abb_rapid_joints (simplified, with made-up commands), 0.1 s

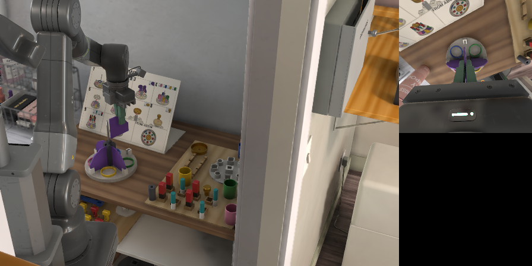R joints 1 32 90 0 57 40, 523 -71 162, 0 0 -100, -65 -76 0, 3. Torso joints 381. Base. Camera -1002 -455 1126, 84 7 -55, 9 -100 1
MoveAbsJ [0.7,32.2,90.4,0.1,57.4,39.6], v10, fine, tool0;
g_MoveTo 3.0;
Set_torso [381.0];
Set_base [0.0,0.0,0.0];

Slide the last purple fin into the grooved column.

MoveAbsJ [0.7,33.1,90.7,0.1,56.3,40.0], v50, fine, tool0;
g_MoveTo 0.0;
